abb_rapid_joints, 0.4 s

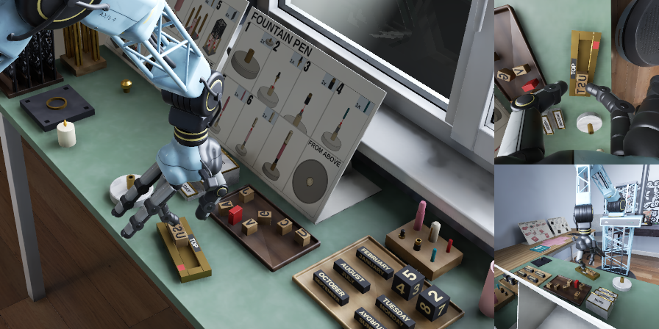R joints 19 48 27 102 -31 40 -140, 720 14 81, -4 1 -100, -97 25 4, 32, tips 0 -29 176, 30 125 156, 0 27 178, -30 125 156. Torso joints 498. Camera 65 -954 1113, 50 61 -62, 79 -61 4
MoveAbsJ [19.0,47.5,27.1,102.2,-30.6,40.0,-140.4], vmax, fine, tool0;
g_MoveTo 32.0;
Set_thumb [0.0,-28.6,176.1];
Set_index [30.3,125.2,156.4];
Set_middle [0.0,26.7,178.1];
Set_ring [-30.3,125.1,156.4];
Set_torso [498.2];

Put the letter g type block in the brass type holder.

MoveAbsJ [18.5,49.5,27.0,89.2,-25.8,49.9,-141.0], vmax, fine, tool0;
g_MoveTo 32.2;
Set_thumb [0.0,-29.0,176.4];
Set_index [30.3,125.5,156.9];
Set_middle [0.0,27.2,177.9];
Set_ring [-30.3,125.5,156.9];
Set_torso [497.3];
